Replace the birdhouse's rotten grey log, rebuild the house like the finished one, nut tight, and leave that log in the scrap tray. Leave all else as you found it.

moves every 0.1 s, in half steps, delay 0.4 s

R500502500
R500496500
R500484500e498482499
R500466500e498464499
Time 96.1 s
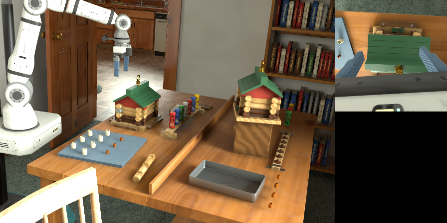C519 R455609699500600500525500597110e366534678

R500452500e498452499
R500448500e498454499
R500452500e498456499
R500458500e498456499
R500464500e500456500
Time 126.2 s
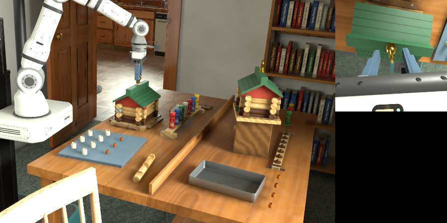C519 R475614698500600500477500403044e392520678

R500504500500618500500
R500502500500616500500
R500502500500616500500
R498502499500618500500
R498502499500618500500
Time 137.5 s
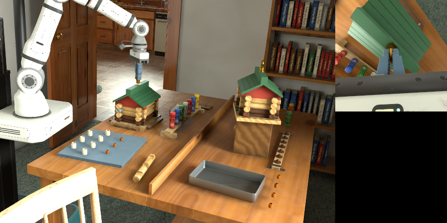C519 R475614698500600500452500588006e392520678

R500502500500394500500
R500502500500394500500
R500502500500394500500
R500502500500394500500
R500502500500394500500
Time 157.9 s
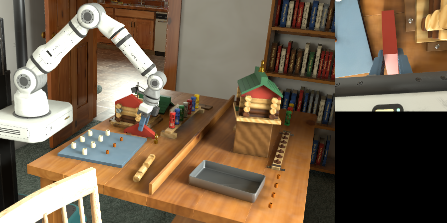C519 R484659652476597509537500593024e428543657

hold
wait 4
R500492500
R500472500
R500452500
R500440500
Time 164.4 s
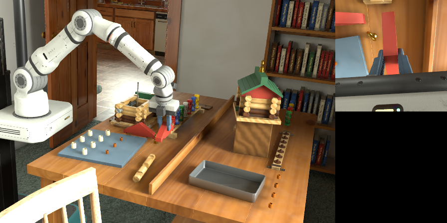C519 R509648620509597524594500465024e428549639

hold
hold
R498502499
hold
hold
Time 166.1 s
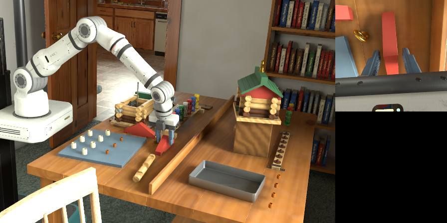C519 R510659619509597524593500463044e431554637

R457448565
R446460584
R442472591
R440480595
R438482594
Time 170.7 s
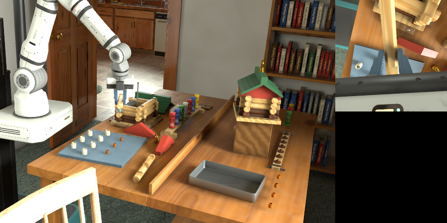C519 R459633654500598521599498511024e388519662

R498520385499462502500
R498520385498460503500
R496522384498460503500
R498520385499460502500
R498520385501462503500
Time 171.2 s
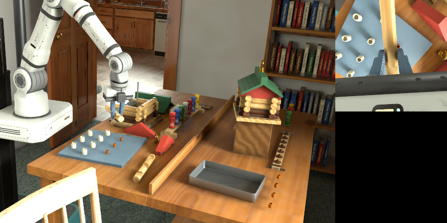C519 R459638624492598517590499544024e397524650

R498520385502462504500
R498520385502462504500
R498524385502460504500
R497534390502462504500
R499548398502466504500
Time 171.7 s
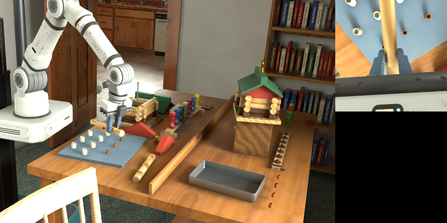C519 R458642595484598514570501571024e405533635

R500566417501472503500
R499580442502480501500
R499574469500490500500
R500556488500496500500
R500538500
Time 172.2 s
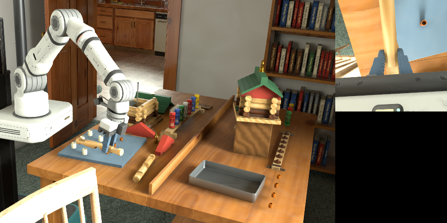C519 R458650567477597511544500590024e412547618

R502526501
R500516500
hold
hold
R499504502500500500519
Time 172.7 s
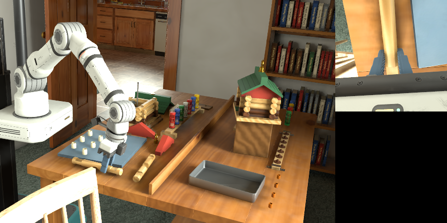C519 R458665561476597510537500593024e416557611

hold
hold
hold
R500502500
hold
R500492500
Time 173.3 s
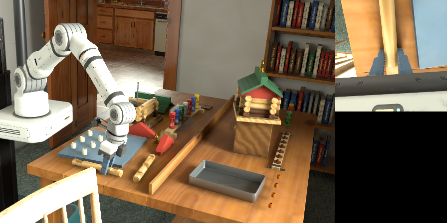C519 R458666561476597510537500593029e417558610

R500472500
R501452510498504499500
R505438526498510499500
R512440555497518498500
R519450583498528496500
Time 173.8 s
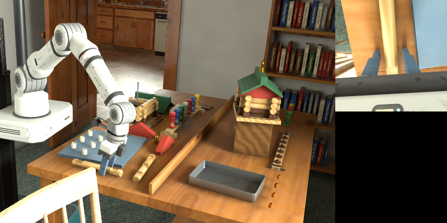C519 R458665561476597510537500593043e417558610

R521464603496536495500
R521474607498538496500
R523480608498540496500
R524482606498540496500
R524482606499538497500
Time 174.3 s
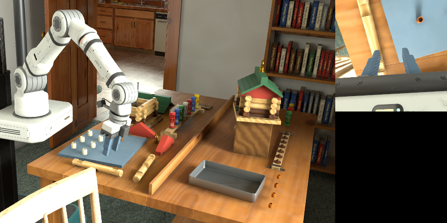C519 R461651574480597511551501586043e413547619

R521482607499538497500
R523482608501540498500
R524482606501540498500
R524482606501538498500
R522482605502538497500
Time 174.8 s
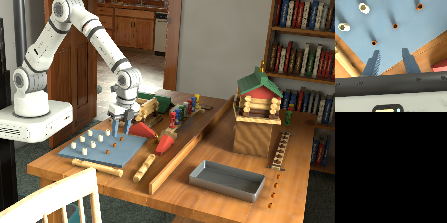C519 R466645601487598514577501564043e410536634

R521482607502538497500
R524482606504540498500
R524482606503540499500
R524482606503538499500
R524480606505538499500
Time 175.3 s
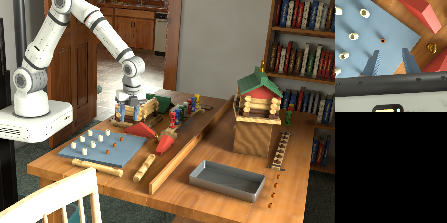C519 R472640629494598517594500534043e406529648

R524480606505538499500
R522482605507540500500
R524486606507540500500
R522494605507538500500
R522508601507536500500
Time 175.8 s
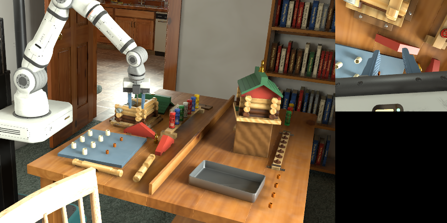C519 R478635656502598520600498500043e402525659

R518532580506528501500
R512556544504516500500
R503564515
R499554502
R500534500500500500500
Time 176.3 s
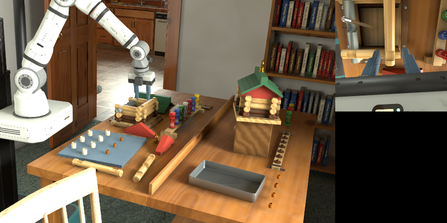C519 R483633683509597524595499467043e401524668

R501516498
R498506499
R498502499
hold
R500502500500500500460
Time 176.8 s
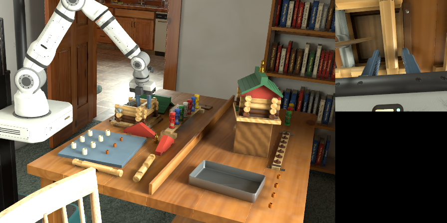C519 R484645687509597524593500463043e408527670

R500502500500500500460
R500502500500500500460
R500502500500500500465
hold
hold
R500492500
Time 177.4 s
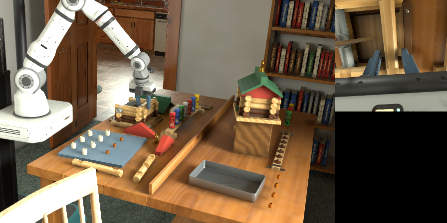C519 R484645687510597524593500463035e408527670

R500474500
R500454500
R498438499
R500422500
R500404500
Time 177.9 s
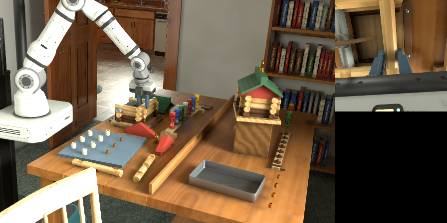C519 R484645687509597524593500463024e408527670

R499392509
R501390522
R502410548
R506442577
R507480599
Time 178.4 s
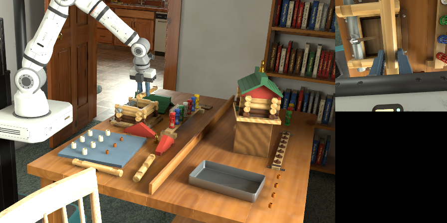C519 R484627686510597524593500463024e399523670

R506512608
R507532611
R507540611
R506542608
R507542606
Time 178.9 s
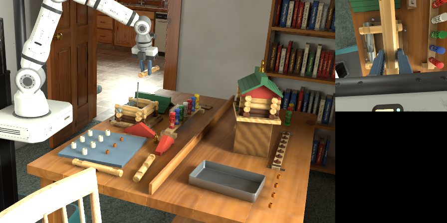C519 R485608701509597524593500463024e392520674

R507540606
R506542608
R506542608
R506540608
R506540608
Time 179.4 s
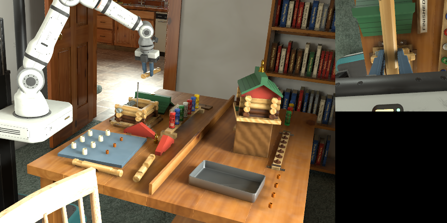C519 R486617728509597524593500463024e400524685

R506540608
R506540608
R507540606
R507544606
R507548604
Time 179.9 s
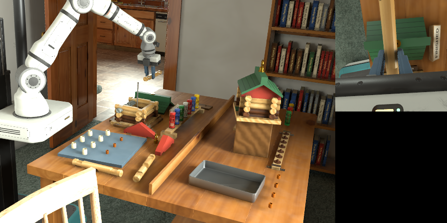C519 R488627756509597524593500463024e409533699

R505558598
R504572588
R505586570
R504594549
R503586527
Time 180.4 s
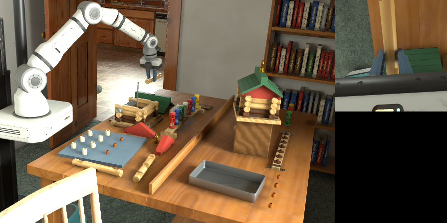C519 R489637783509597523593500463024e417546715

R502566513
R501544503
R500530500
R499522497
hold
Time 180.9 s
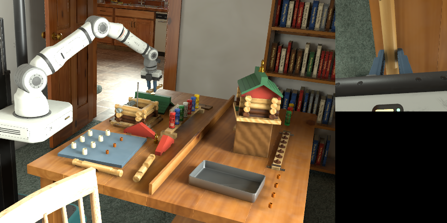C519 R490658800509597524593500463024e423563728

hold
hold
hold
R500500500500500500520
hold
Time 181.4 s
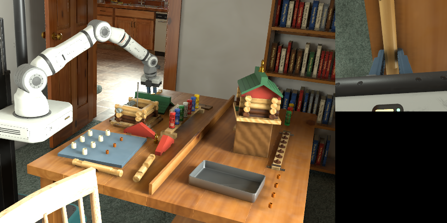C519 R490665800509597524593500463024e424566729

hold
hold
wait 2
R500492500
R500472500
R499448495500498500500
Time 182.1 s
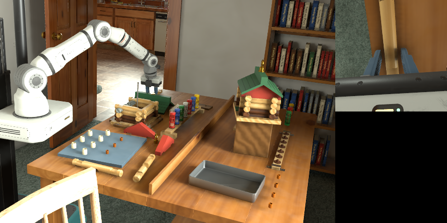C519 R490665800509597524593500463042e424566729

R498430483498492499500
R496428463497482498500
R497436442496470500500
R495454430495464501500
R495470425493462500500
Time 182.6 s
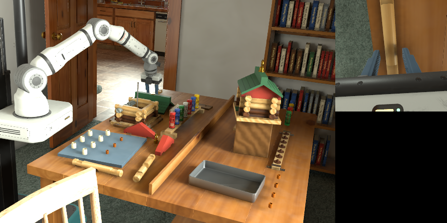C519 R490660800509597524593500464044e423564728

R492480426493460500500
R495482425496460500500
R495484425497460501500
R495486425495462501500
R492486426495462501500
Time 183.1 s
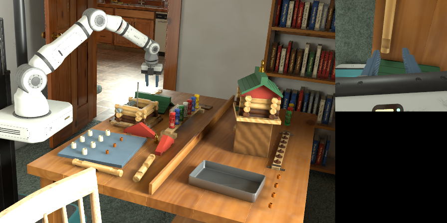C519 R489645786504597522599498488044e420552718

R495484425496460502500
R496484424499460502500
R495484425499460502500
R492484426499462502500
R494484427499462502500
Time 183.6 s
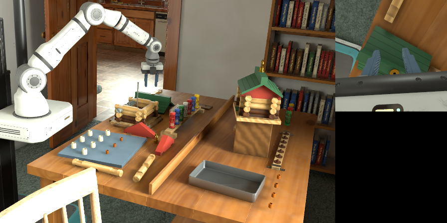C519 R488640767497598519597499522044e419544709

R495486425500460504500
R495484425501460503500
R495484425501460503500
R492484426501462503500
R494488427502462504500
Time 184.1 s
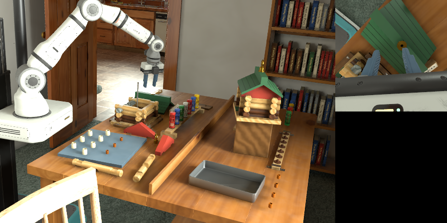C519 R487636747490598516584500554044e418539699

R495494425502460504500
R495508425502462504500
R495530430504464505500
R496552447502472504500
R498570471501484503500
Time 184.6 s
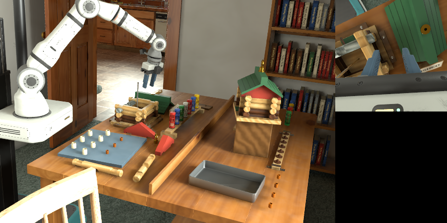C519 R485631729482598513560501580044e417536691

R500570493
R498556499
R500534500
R500516500
hold
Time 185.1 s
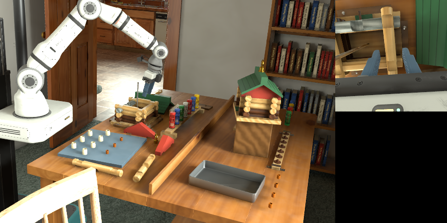C519 R485640714476597510537500593044e421537686

hold
hold
R500502500500500500460
R500502500500500500460
R500502500500500500460
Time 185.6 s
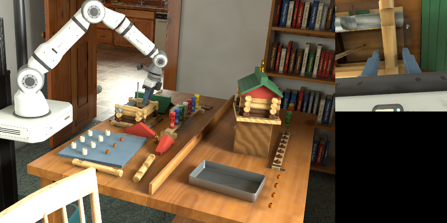C519 R485648714476597509537500593044e424540687

R500500500500500500460
hold
hold
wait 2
R500492500
R500476500
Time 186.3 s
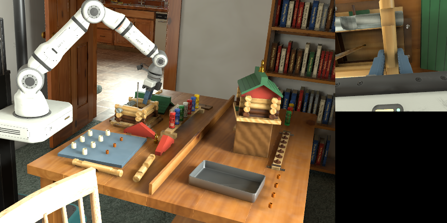C519 R485648714476597509537500593024e424540687

R500458504500502500500
R504448514499506497500
R509452528498516499500
R517468547497528498500
R521486559497536498500
R522498566496538495500
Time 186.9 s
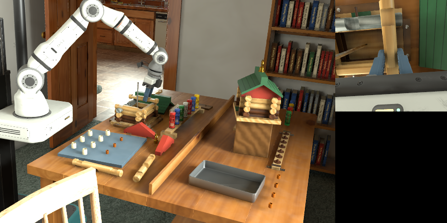C519 R485643714476597510537500593024e422539686

R522504566498538496500
R522508566498538496500
R523510564498538496500
R521508563498536496500
R521508563500536496500
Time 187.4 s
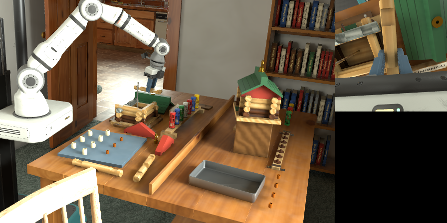C519 R489635725481597512558502581024e421538691

R523510564502538497500
R523510564501538498500
R523510564501538498500
R523510564501538498500
R521508563502538497500
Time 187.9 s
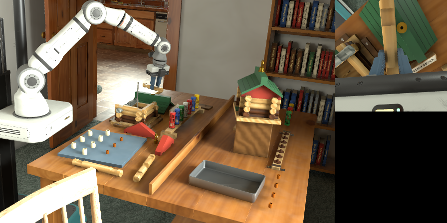C519 R494637742488598515581501558024e423543698

R523508564502538497500
R523508564504538498500
R523510564504538500500
R523510564504538500500
R522510566505538499500
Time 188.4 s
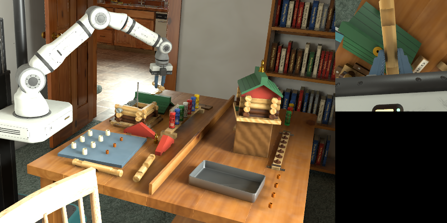C519 R500639759495598518596500528024e426549706

R520514565505538499500
R521528563505538499500
R523546564506536501500
R521566556506532501500
R515584541504524500500
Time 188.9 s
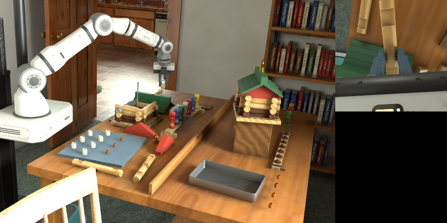C519 R505641775503598521600499494024e429558714

R507582523504514498500
R504564509
R501542503
R500530500500500500500
R498522499
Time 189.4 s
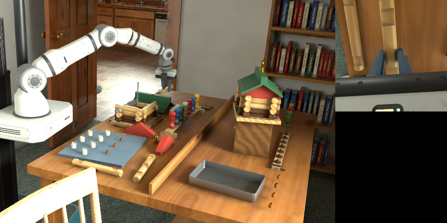C519 R510654790508597524594500465024e433572722

hold
hold
hold
R500502500500500500520
hold
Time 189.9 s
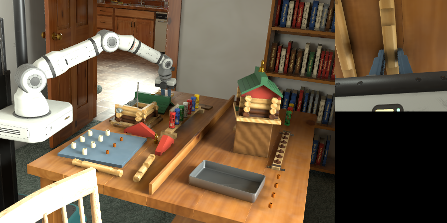C519 R511665791510597524593500463024e435577724

hold
hold
hold
hold
R500498500
R500482500
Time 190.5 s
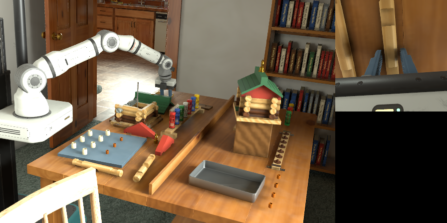C519 R511665791510597524593500463040e435578724

R500460500
R499436497
R495420493500498500500
R492408479498492499500
R484404463497484501500
R480412442496476500500
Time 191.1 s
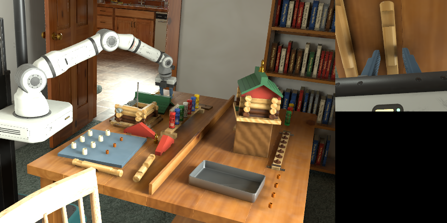C519 R511661791510597524593500463044e434576724

R474426425496470500500
R467448414493466500500
R465464410493464500500
R466474408495462501500
R467474406495462501500
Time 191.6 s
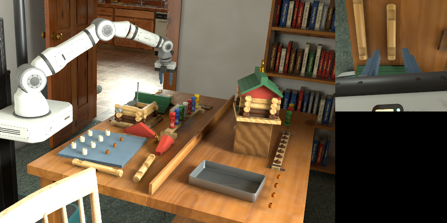C519 R508639784508597524596499473044e429561718

R466476408495462501500
R466476408496462502500
R466476408497462501500
R467476406497462501500
R466476408496462502500
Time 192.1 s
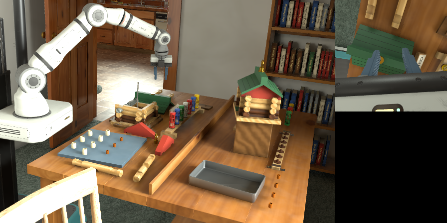C519 R500628761501598521600498504044e422545704

R467476409498462503500
R467476409498460503500
R466476408499460502500
R466476408501462503500
R466476408501462503500
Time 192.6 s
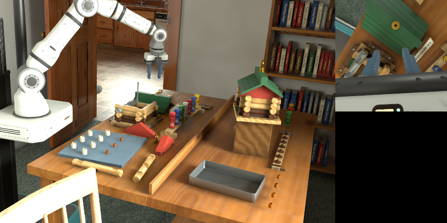C519 R492621737494598517593499537044e414534692

R466476408500462504500
R466476408501462505500
R467478409502462504500
R467486409502462504500
R466510411502464504500
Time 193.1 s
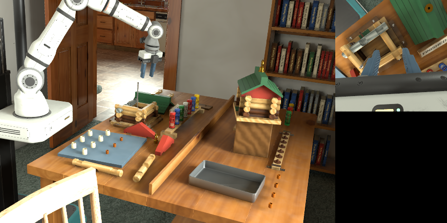C519 R483615714487598515575500566044e406527682

R469538417502466504500
R479572437502474504500
R485596461501484503500
R494610483499492502500
R497610494
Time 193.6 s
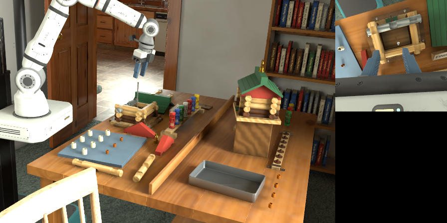C519 R475611691479597511549500587044e400523674

R500598500
R500582500
R500560500
R500542500
R500522500
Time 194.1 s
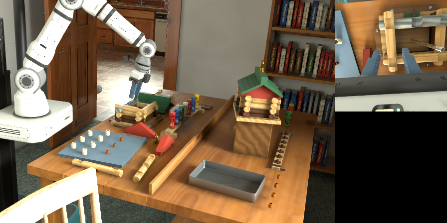C519 R472634681476597509537500593044e408527672

hold
hold
hold
R500502500500500500460
R500502500502500501460
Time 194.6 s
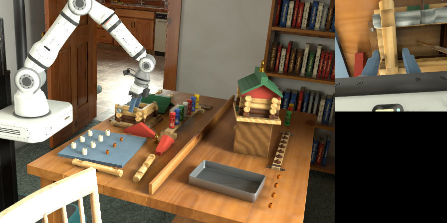C519 R472648681476597509537500593044e415531672

R500502500502500501460
R500502500500500500463
hold
hold
R500492500
R500474500
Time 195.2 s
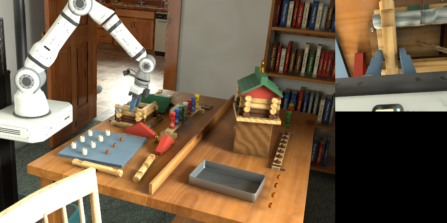C519 R472648681476596510537500593028e415531672

R497458494
R491448483
R479456457
R463474428
R451496405
